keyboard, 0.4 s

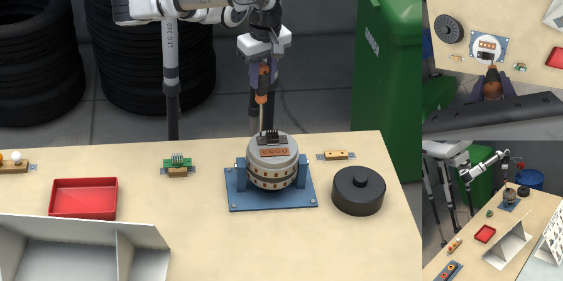R 111 934 1234, 0 100 -1, -88 0 -47, 31. Base. Camera 1261, 0 67 74, 100 0 0

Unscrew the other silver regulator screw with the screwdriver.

> d5 e50 x10
